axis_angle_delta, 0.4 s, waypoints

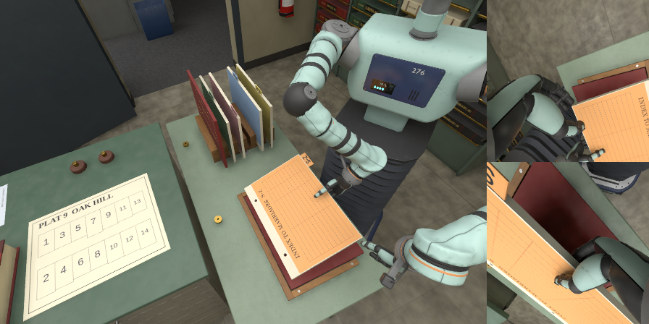R 402 -61 967, 82 -52 -22, -19 11 -97, 5, tips 13 30 104, 18 47 105, 3 48 105. L 546 126 1109, -20 -76 -62, 18 -65 74, 30, tips 12 -18 104, 17 -60 105, 3 -60 105. Base. Camera 860 62 1736, -45 -43 -78, -60 80 -9

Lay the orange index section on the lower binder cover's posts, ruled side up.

right position: -0.8 0.4 0.4; rotation: -0.72 -0.25 -0.65 0.7; gripper: 0.0; thumb: 0.4 3.1 -1.7; index: -0.2 -2.2 -1.1; middle: 0.1 -0.8 -0.3
left position: -0.1 0.0 0.0; rotation: 0.93 -0.36 0.03 0.1; thumb: 0.0 0.0 0.0; index: 0.0 0.0 0.0; middle: 0.0 0.0 0.0
base: 0.0 0.0 0.0
